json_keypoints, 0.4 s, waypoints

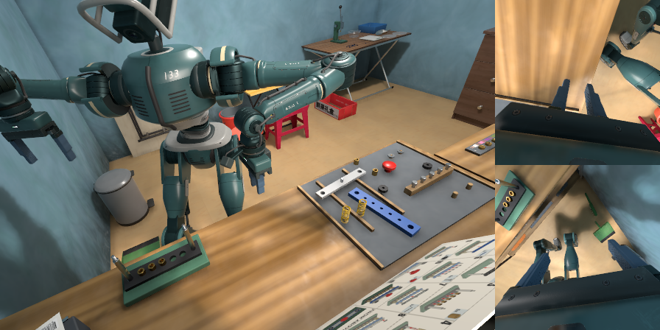R 329 -255 310, 0 0 -100, 0 -100 0, 110. L 295 289 140, 1 -1 -100, -87 -50 0, 30. Base. Camera 826 359 623, -79 -13 -60, -7 99 -13
{"right": {"points": [329.4, -254.8, 430.1, 329.4, -189.7, 310.2, 329.5, -319.7, 310.1]}, "left": {"points": [294.7, 289.8, 260.0, 273.7, 276.5, 139.9, 316.9, 301.3, 140.0]}, "base": [0.0, 0.0, 0.000]}

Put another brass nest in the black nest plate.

{"right": {"points": [329.3, -254.7, 430.0, 329.3, -189.7, 310.0, 329.4, -319.7, 310.0]}, "left": {"points": [210.1, 414.9, 235.8, 188.6, 402.2, 115.8, 231.8, 427.1, 115.8]}, "base": [-0.1, 0.2, 0.000]}
